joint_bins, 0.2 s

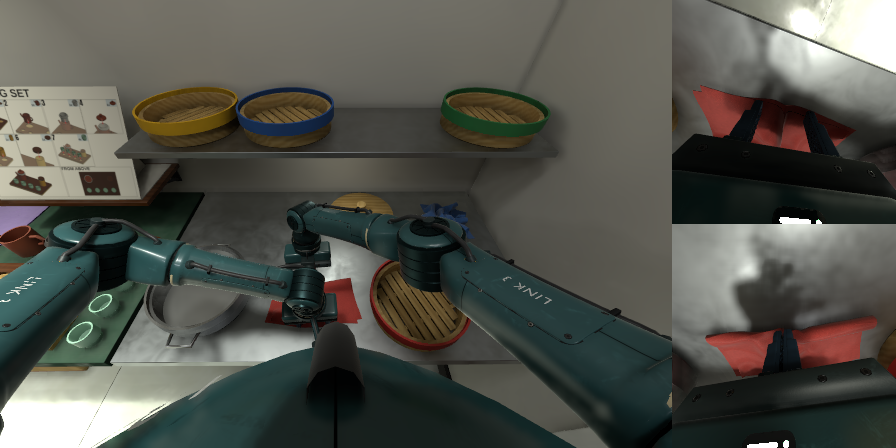R joints 67 -15 -103 32 93 -77 -137, 463 67 20, -22 -2 -97, 9 -100 0, 2. L joints 67 23 -110 105 51 -71 100, 359 55 20, 16 1 -99, -8 100 0, 58. Torso joints 482. Base. Head 0 46. Camera 110 0 611, 70 0 -72, 0 -100 0

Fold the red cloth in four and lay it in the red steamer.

128 128 128 128 128 128 128 2 127 130 128 130 126 129 129 135 128 128 128 128 128 128
